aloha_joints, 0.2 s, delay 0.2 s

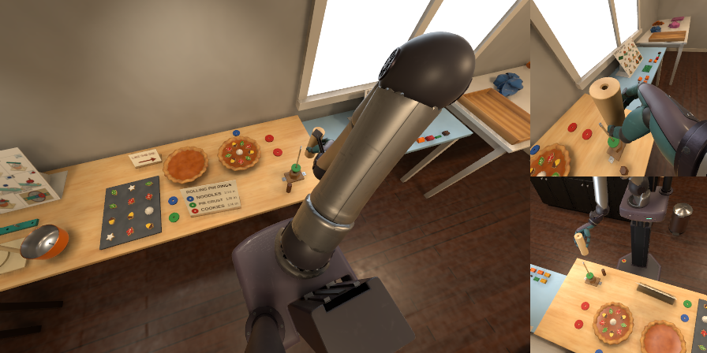R joints 60 33 17 139 -1 -47 50, 406 -261 349, 73 9 -68, 12 -99 0, 37, tips 15 19 124, 24 72 125, 6 71 125, -10 43 55, -22 42 51. Torso joints 931. Base. Camera 4 126 981, 47 -20 -86, -39 -92 0
[1.054, 0.568, 0.295, 2.429, -0.024, -0.819, 0.878, 0.39, 0.015, 0.019, 0.124, 0.024, 0.072, 0.125, 0.006, 0.071, 0.125, -0.010, 0.043, 0.055, -0.022, 0.042, 0.051, 0.931, 0.000, 0.000, 0.000]

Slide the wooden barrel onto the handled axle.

[0.881, 0.567, 0.286, 2.315, 0.216, -0.705, 0.765, 0.23, 0.018, 0.049, 0.116, 0.022, 0.057, 0.121, 0.006, 0.058, 0.120, -0.010, 0.043, 0.056, -0.021, 0.041, 0.051, 0.931, 0.000, 0.000, 0.000]
